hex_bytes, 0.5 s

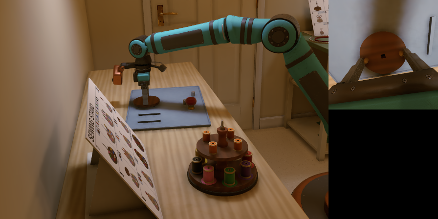R -113 561 1474, 1 100 0, 1 0 -100, 98. Camera 601, -2 39 92, 100 6 0

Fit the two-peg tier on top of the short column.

8A799863F8057F77F333A
